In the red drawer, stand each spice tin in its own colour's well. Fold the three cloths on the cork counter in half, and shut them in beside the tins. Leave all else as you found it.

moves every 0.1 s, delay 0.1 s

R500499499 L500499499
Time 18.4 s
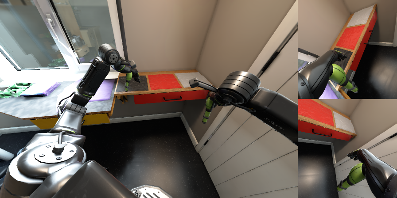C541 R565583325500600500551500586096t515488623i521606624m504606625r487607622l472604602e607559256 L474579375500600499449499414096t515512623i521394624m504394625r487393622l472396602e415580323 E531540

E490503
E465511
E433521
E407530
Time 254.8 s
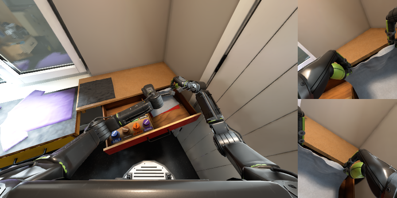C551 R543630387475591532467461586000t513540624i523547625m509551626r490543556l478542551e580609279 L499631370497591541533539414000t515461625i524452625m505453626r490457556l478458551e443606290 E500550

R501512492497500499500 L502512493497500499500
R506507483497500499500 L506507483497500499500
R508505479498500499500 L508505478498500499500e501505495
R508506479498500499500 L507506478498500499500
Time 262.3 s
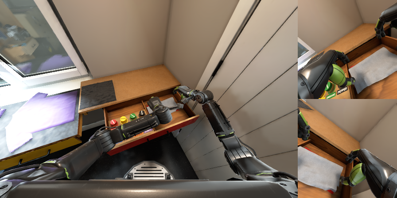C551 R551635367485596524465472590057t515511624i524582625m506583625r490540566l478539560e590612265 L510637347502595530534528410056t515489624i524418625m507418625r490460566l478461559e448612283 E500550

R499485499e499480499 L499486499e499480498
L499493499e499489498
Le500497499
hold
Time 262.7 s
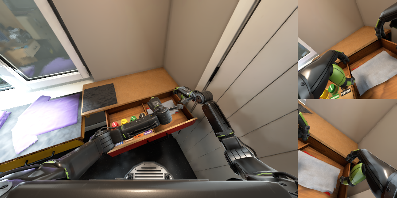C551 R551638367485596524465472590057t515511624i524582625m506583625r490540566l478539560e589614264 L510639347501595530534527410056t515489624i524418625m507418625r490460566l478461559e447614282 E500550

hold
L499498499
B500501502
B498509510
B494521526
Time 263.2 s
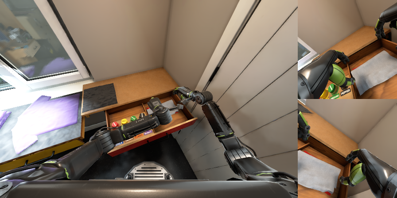C551 R551637367485596524465472590057t515511624i524582625m506583625r490540566l478539560e588614264 L510639347501595530534528410056t515489624i524418625m507418625r490460566l478461559e446614281 E500550

B489535543
B485546556
B482553564
B481556568
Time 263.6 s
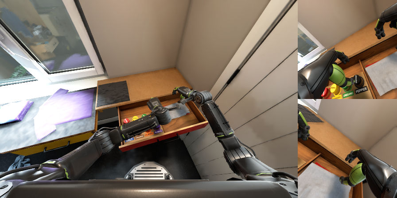C551 R550637367485596524465472590057t515511624i524582625m506583625r490540566l478539560e584614265 L509639346501595530534527410056t515489624i524418625m507418625r490460566l478461559e441614279 E500550

B482554566
R503499499500501500500 B484548558
B488538547
B492526533
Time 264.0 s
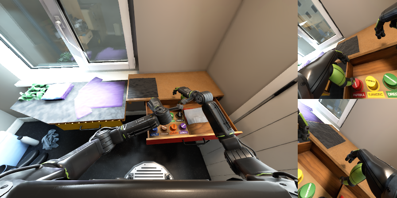C551 R552637367485596524466472590057t515511624i524582625m506583625r490540566l478539560e588614265 L511639346502595530534527410056t515489624i524418625m507418625r490460566l478461559e446614281 E500550

R503500500 B496511515
hold
hold
hold
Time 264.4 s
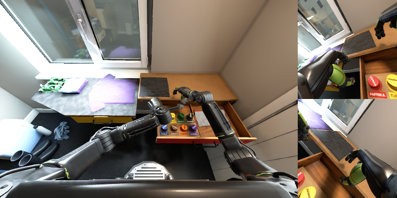C551 R552637367485596524466472590057t515511624i524582625m506583625r490540566l478539560e590614264 L511639347502595530534527410056t515489624i524418625m507418625r490460566l478461559e449613282 E500550

hold
hold
hold
hold
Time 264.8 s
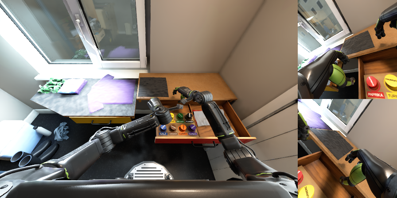C551 R551637367485596524466472590057t515511624i524582625m506583625r490540566l478539560e589614264 L510639347502595530534527410056t515489624i524418625m507418625r490460566l478461559e447614282 E500550

hold
hold
R492499496502502501500 L490499502502502500500
R484499493504504501500 L480499504504505500500
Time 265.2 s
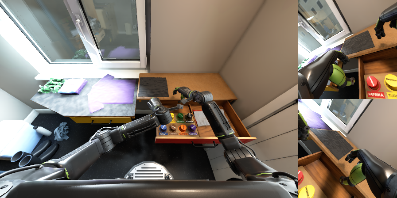C551 R551637367485596524466472590057t515511624i524582625m506583625r490540566l478539560e588615263 L510639347502595530534528410056t515489624i524418625m507418625r490460566l478461559e445614282 E500550

R477499492506507502500 L471500507506507501500
R473500491507509503500 L467501511508508501500
R472502491509510503500 L466502514509510502500
R474503493509510503500 L468502515509511502500e455492497
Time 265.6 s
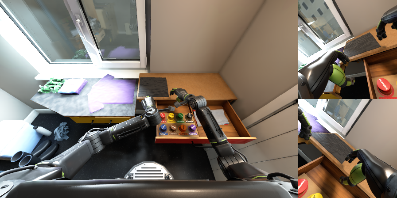C551 R541638364485593535477463590057t515511624i524582625m506583625r490540566l478539560e578623256 L498639351504592539524537410056t515489624i524418625m507418625r490460566l478461559e429614280 E500550

R478504494510511504500e465515479 L472503516510511501500e460490497
R483505496510511504500e470511480 L477504517510511501500
R488506497510510503500e473508481 L484505517510511502500
R493508499510509503500e475507483 L490506518510511502500
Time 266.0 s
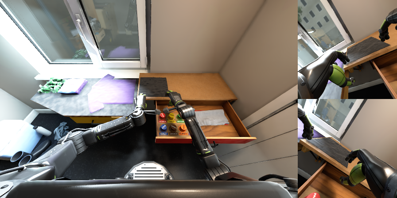C551 R533640363486586550494449586057t515511624i524582625m506583625r490540566l478539560e564628247 L487641359509586550507550414056t515489624i524418625m507418625r490460566l478461559e415610279 E500550

R497516506512505502500e477504488 L495513519511507501500
R500522514512502500500e478502497 L499520519512502500500
R500518520509500500500 L501519521510501499500
R500510524505500500500 L502513525507500500500
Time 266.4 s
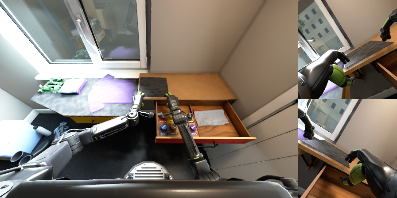C551 R532647368488576564501436577057t515511624i524582625m506583625r490540566l478539560e556629246 L485647368513577563500563422056t515489624i524418625m507418625r490460566l478461559e417611278 E500550

R500504525503500500500 L501507527504500500500
R500503523 L501504525
R500503519 L500502520
R500503513 L500503514
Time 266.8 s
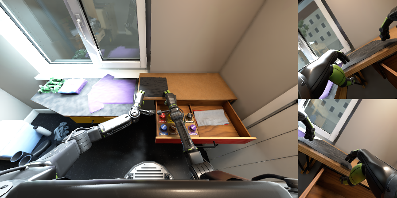C551 R532650379488574567500433574057t515511624i524582625m506583625r490540566l478539560e553627255 L485651380513574566499567426056t515489624i524418625m507418625r490460566l478461559e424611282 E500550

R500501506 L500501507
hold
hold
hold
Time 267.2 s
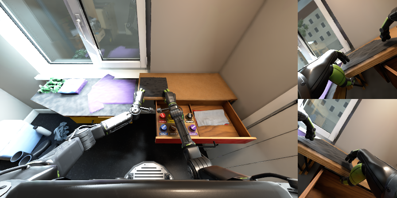C551 R532651381488574567500433574057t515511624i524582625m506583625r490540566l478539560e552626257 L485652383513574566500567426056t515489624i524418625m507418625r490460566l478461559e425611283 E500550

hold
R501499499
R501500499 L501499499
hold
hold
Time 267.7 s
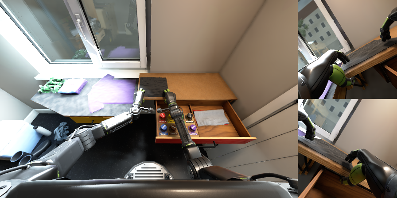C551 R532651381488574567501433574057t515511624i524582625m506583625r490540566l478539560e552626257 L486652382513574566500567426056t515489624i524418625m507418625r490460566l478461559e426611283 E500550

hold
R500502499 L500502499
R500505499 L500505499
R500506499 L500506499
R500505500 L500504499
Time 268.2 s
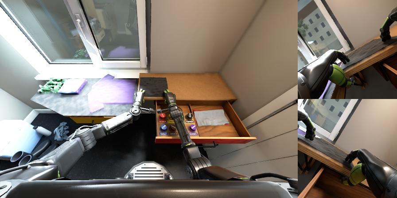C551 R532653381488574567501433574057t515511624i524582625m506583625r490540566l478539560e552626257 L486654382513574566500567426056t515489624i524418625m507418625r490460566l478461559e427611282 E500550

L500502499
Rm500499500
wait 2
R501500499 L500500500
R501501499 L500501500m499500500e501498503
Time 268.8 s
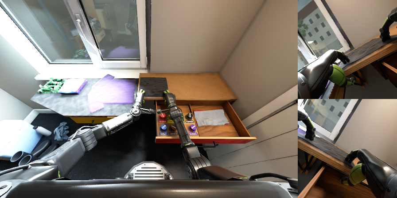C551 R532654381488573567500433574057t515511624i524582625m506583625r490540566l478539560e551626257 L486655383513574566500567426056t515489624i524418625m507418625r490460566l478461559e427611282 E500550

R500501497m500499501 L500501498e500498502
R500501496 L500500496
R500501493 L500500493m500501500
R500500491m500496500 L499500490
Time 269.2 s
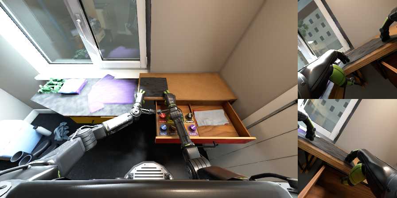C551 R532654381488573567501433574058t515511624i524582625m507585626r490540566l478539560e551627256 L486655382513574566500567426057t515489624i524418625m506415626r490460566l478461559e426611282 E500550

R500500489m499495499 L499499488m500503500
R500500489m499494499 L500499488m500504500
R501500489m499494499 L500500488m500504499
R501500488m500494499 L500500488m500505499
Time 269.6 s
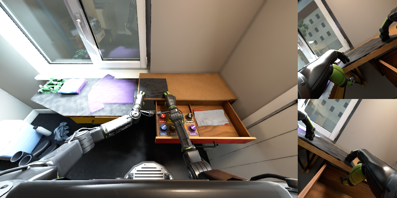C551 R532654377488573567500433574057t515511624i524582625m506585626r490540566l478539560e552628252 L486655377513574566499567426057t515489624i524418625m506415626r490460566l478461559e424613279 E500550

R501500489 L500500489
R500501489m500494499 L500500489
R500501491 L500500490m500505500
R500501492 L499500492
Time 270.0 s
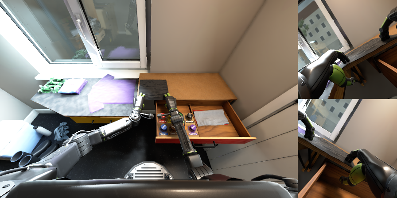C551 R532654372488573567500432574057t515511624i524582625m506583625r490540566l478539560e552629248 L486655373513574566499567426057t515489624i524418625m506416625r490460566l478461559e422614277 E500550

R500501494m500494499 L500500494m500506499
R500501496 L500500496
R500501497
hold
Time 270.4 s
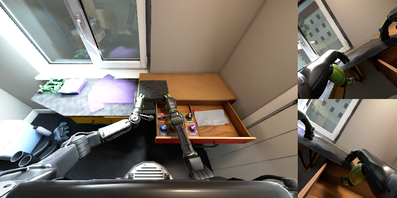C551 R532654371488573567500432574057t515511624i524582625m507583625r490540566l478539560e552629247 L485655371513574566499567426056t515489624i524418625m507417625r490460566l478461559e421614276 E500550

Rm499494499
hold
L500499499m499506500
R501497498501500500500 L500496499502500500500
R501494498503500500500 L500492499504499500500e498499501
R501495502506500500500m500496500 L500494502506499499500
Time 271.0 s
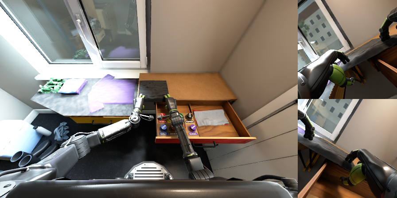C551 R533653370488573568500432573055t515511624i524582625m506579624r490540566l478539560e552629246 L485654371513572568499568427054t515489624i524418625m506421625r490460566l478461559e421614276 E500550

R499498506508500500500m500501501 L500498506508500499500m500498500
R499501509508500500500m500504501 L501501509508500500500m500496500
R499501511507500500500m500505500 L501501511507500500500m500496500
R500500512505500500500 L501499512505500500500
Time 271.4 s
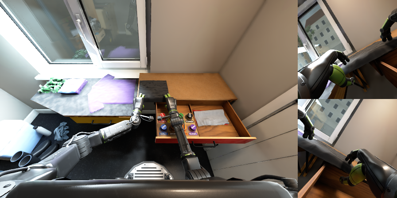C551 R533653374488565575500424565055t515511624i524582625m506580625r490540566l478539560e547628249 L485653374513565575500576435055t515489624i524418625m506420625r490460566l478461559e425614277 E500550

R500499511504500500500 L500499511504500500500
R500497509 L500497509
R500496507 L500496507
R501494504 L500494504
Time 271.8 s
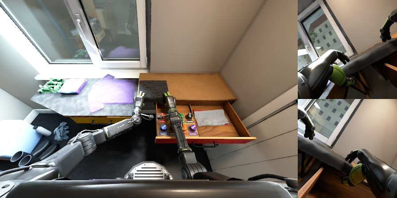C551 R532653379488561578500421562056t515511624i524582625m506582625r490540566l478539560e545627253 L486653379513561578500579438055t515489624i524418625m506418625r490460566l478461559e427613280 E500550

R501493500 L500493500
R500492498 L500492498
R500492496 L499492497
R500492496 L500492496
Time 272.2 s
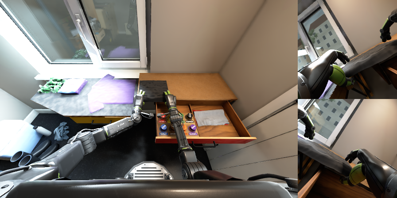C551 R533650379488561578500421562056t515511624i524582625m506582625r490540566l478539560e546627252 L485651379513561578500579438055t515489624i524418625m506418625r490460566l478461559e426613279 E500550

R500492496 L500492495
R500491496 L500492495
R501492496 L499492496
R500493497 L500492497
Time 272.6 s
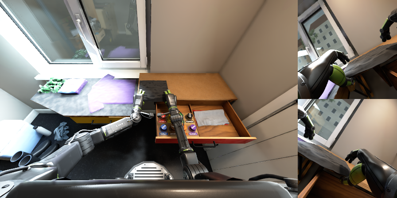C551 R532647378488561578500421562056t515511624i524582625m506582625r490540566l478539560e547628251 L485648378513561578500579438055t515489624i524418625m506418625r490460566l478461559e424613278 E500550

R500492498 L500492498
R500493498 L500493498
R500494498 L500494498
hold
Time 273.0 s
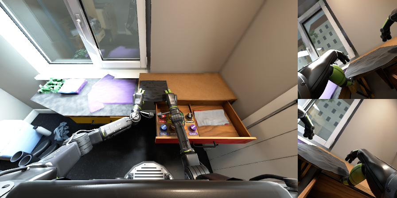C551 R532644377488561578500421562056t515511624i524582625m506582625r490540566l478539560e548628250 L485645377513561578500579438055t515489624i524418625m506418625r490460566l478461559e423613278 E500550

L500498499
hold
hold
R501501497t500505500i500495500m500495500 L500501498t500495500i500505500m500505500
R501502495 L500503496
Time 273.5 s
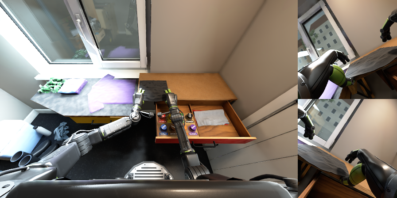C551 R532644377488561578500421562056t515511624i524582625m506582625r490540566l478539560e548628249 L485645377513561578500579438055t515488624i524418625m506419625r490460566l478461559e422613278 E500550

R500502496t500505500i500495500 L500503495t500495500i500505500m500505500
R500501497499501500500t500504500i500495500m500496500 L500501496499500500500t500496500i500505500m500505500
R500501497t500504500m500496500 L500500497t500496500i500505500m501505500
R500501497t500504500i500496500m500496500 L500500498t500496500i500505500m501505500
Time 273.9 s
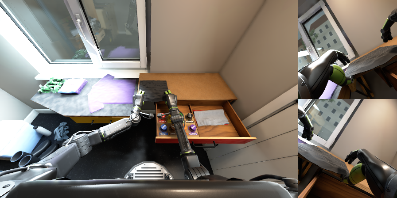C551 R533645375489562578500422563043t515518624i524575625m506576625r490540566l478539560e547628248 L485646376513562578500578438042t515482624i524425625m506426625r490460566l478461559e422614277 E500550

R500501497t500504500i500496500m500496500 L500501498t500496500i500505500m500505500
R500501497499500501500t500504500i500496500m500496500 L500501497499500500500t500496500i500505500m500505500
Rt500504500i500496500m501496500 L501501497t500496500i500505500m500505500
R500500498t500504500i500497501m501496501 L500501497t500495500i500505500m500505500
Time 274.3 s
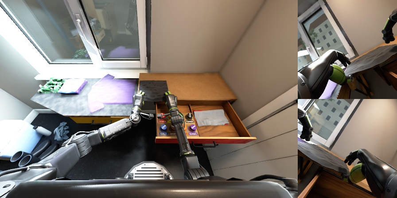C551 R533646374489563577501423563032t515523624i524570625m506570625r490540566l478539560e548629248 L485647375513563577500578437029t515477625i524432625m506433625r490460566l478461559e422614277 E500550

R500501497t500504500i500497501m500496501 L500501497499500500500t500495500i500505500m500505500
R500501497499500500500t499504500i500495500m500495500 L500501497t500495500i500505500m500505500
R500501497t499504500i500494500m500494500 L500501497t500495500i500505500m500505500
R501501497t500505500i500494500m500494500 L500501497t500495500i500506500m500505500
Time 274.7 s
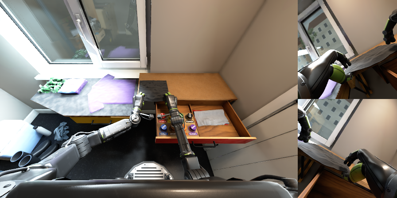C551 R532647374489564576501423564024t515527624i524565626m506565625r490540566l478539560e548629247 L485648374513563576500577436019t516472625i524438626m506438625r490460566l478461559e422614276 E500550

R500502497t500505500i500494500m500495500 L500501498499500500500t499495500i500506500m500505500
R500502497499500500500t500505500i500494500m500494500 L500501498t499495500i500506500m500505500
R500502497t500505500i500494500m500494500 L500501497t500495500i500506500m500505500
Rt500505500i499494500m500494500 L500501497t500494500i500506500m500505500
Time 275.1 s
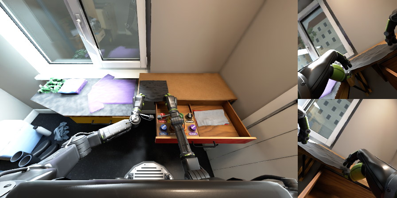C551 R532648373489564576501424565010t515533625i524558626m507558626r490540566l478539560e548629246 L485649373513564576500576435006t515466625i524445626m506445625r490460566l478461559e422615276 E500550

R500500498499500500500t500505500i499493500m500494500 L501501498499500500500t500494500i500506499m500505500
Rt500505500i500493499m500494500 Lt500494500i500506499m500505500
Rt500505500i500493499m500494500 Lt500493500m500505500
Rt500506499m500494499 L500498499t500492499
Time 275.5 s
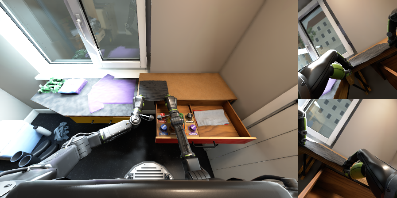C551 R532649372488565575501424566000t515537625i524551626m507552627r490540566l478539560e548629246 L485650373513565575500576435000t515462626i525450626m507449626r490460566l478461559e422615276 E500550

Rt500507499 Lt501492498i498504499m499504498
Rt501512496i498495498m499493496r500500499l500500499 Lt501484494i497507497m499509495r500500498l501500499
Rt502520493i497491496m498489494r500500497l501500497 Lt502477490i496510495m498512493r500500497l501500497
Rt502526490i496488495m497486492 Lt503475490i496511495m498513493r500500497
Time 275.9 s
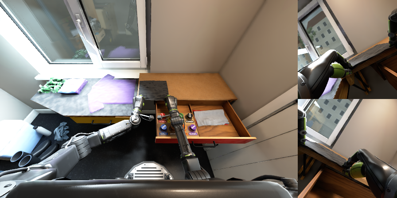C551 R532649372489565575501424566000t515537626i524549625m507550627r490540566l478539559e548629246 L485649373513565575500576435000t515461626i524451625m507450627r490460565l479461559e422615276 E500550

Rr500500497l501501497 Lr500500497l501500497
Rm497487493r500500497l501501497 Lr500500497
Ri495492496r500500497 Lr500500497l500500498
Rr500500497l500500498 Lr500500497l500500498
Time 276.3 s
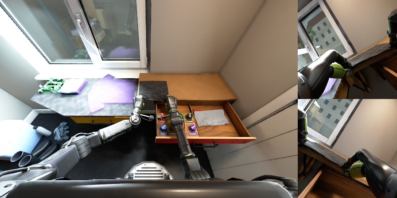C551 R532649372488565575501424566000t515537626i526546624m508550627r490540561l479540555e548629246 L486649373513565575500576435000t516460625i526451625m506452626r490460561l479460555e422615276 E500550

Rr500500497l500500498 Ll500500498
Rl500500498 Lr500499497l500499498
R502496500r500501498l500501498 L500495499499500500500l500499498
R502492500499500500500i495490496 L500491499
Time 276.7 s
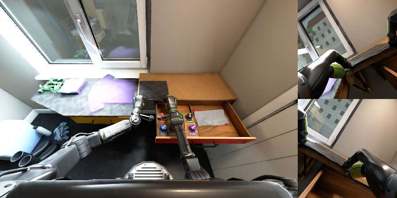C551 R532648372488565575501425566000t514538625i525548625m507550627r490540558l479540553e548629246 L486649373513565575500575434000t516460625i526451625m506452626r490459558l479460553e422615276 E500550

R501487500498499500500r500501498 L499487500498500500500r500499499l500499499
R501483500497499499500r499501499l500501499 L499484500
R501481500497500500500i497489495e516500504 L500481500498500500500r499499499
R501480500498500500500r499501499e516499505 L499481500497500500500r499499499
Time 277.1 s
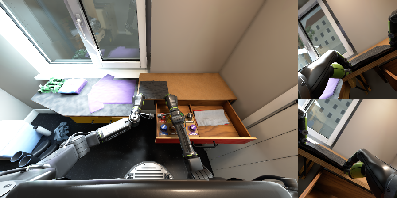C551 R532644372488568572500427568000t514538625i523549625m507550627r490542557l478541551e553629247 L486644372513567573500574432000t516460625i526451625m506452626r490458557l478459551e419613276 E500550

R501479500498500500500r500502499 L499480500497500501500
R501479500497500500500 L499481500497500501500r500499499e492491508
R501480500497500500500 L499482500497500500500
R501483500498500500500 L499484499497500500500
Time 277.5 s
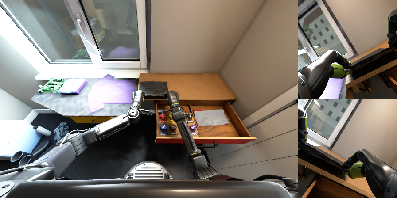C551 R532636372488571570501430571000t514538625i525548625m507550627r490543556l478541551e559628249 L486636373512571570500570429000t516460625i526451625m506452626r490458556l478458551e416610279 E500550

R502486500498500500500 L499486499
R501489500 L499490500499500500500
R501493500 L499494500
R501496499
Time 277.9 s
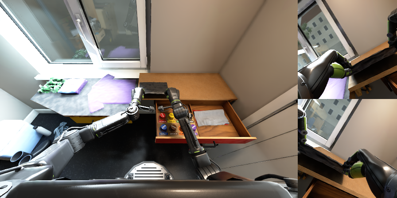C551 R532631373488573568501432573000t514538625i525548625m507550627r490543556l478541551e560628251 L486632373513572568500568427000t516459625i526451625m506452626r490457556l478459551e415609280 E500550

hold
hold
hold
hold
R502493501499500500500 L499493500499500500500
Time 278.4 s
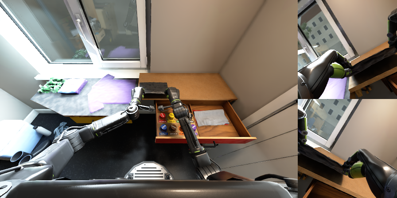C551 R532631373488573568501432573000t514538625i525548625m507550627r490543556l478541551e561628251 L486631373513572568500568427000t516459625i526451625m506452626r490457556l478459551e415609280 E500550

R502486502 L499487501
R501479503498500499500e513494514 L499480503498500500500
R501474503497500499500e520491519 L499476503497500501500
R501470503497500500500e522489522 L499471503497500501500
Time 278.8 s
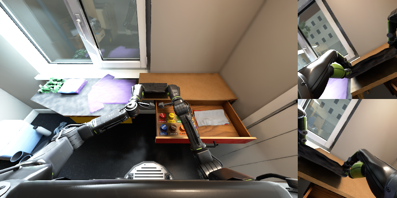C551 R532624374489575565500434575000t514538625i525548625m507550627r490543556l478541551e565626256 L486624374513575565500566425000t516459625i526451625m506452626r490457556l478459551e414606283 E500550

R501468503497500500500e517489522 L499469503497500500500
R501468502497500500500 L499468502497500500500
R501467501497500500500 L499468501496500500500
R501466499496500500500 L498467499496500500500e496482514
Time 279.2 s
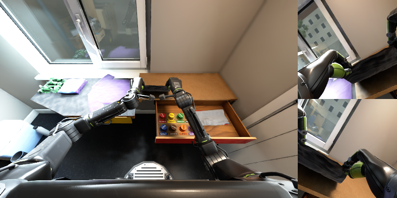C551 R532611375488578562501438578000t514538625i525548625m507550627r490543556l478541551e570622265 L486612375513578561500562421000t516459625i526451625m506452626r490457556l478459551e413600288 E500550

R501464499496500500500 L498465499496500500500e496480515
R501463498496500500500 L499464498496500501500e498480515
R502464497495500500500 L499465497495500501500
R502467496495500500500 L499468496495500500500
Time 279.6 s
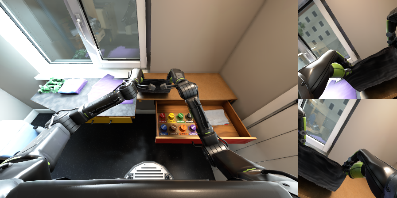C551 R532597374488582556501443582000t514538625i525548625m507550627r490543556l478541551e571616274 L486597374513582556499557418000t516459625i526451625m506452626r490457556l478459551e412592294 E500550

R501471494496500500500 L498473494496500500500
R501478489497500499500 L498481489497500500500
R501484484498500499500 L498486483498499500500
R502490481499500500500 L498491481498499500500
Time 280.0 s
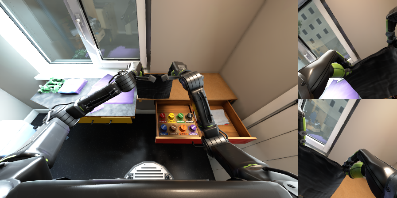C551 R532588370489585552501448585000t514538625i525548625m507550627r490543556l478541551e570613279 L486589370513584552499553415000t516459625i526451625m506452626r490457556l478459551e412588296 E500550

R502494482499500500500 L498494483
R502497489 L499497490
hold
hold
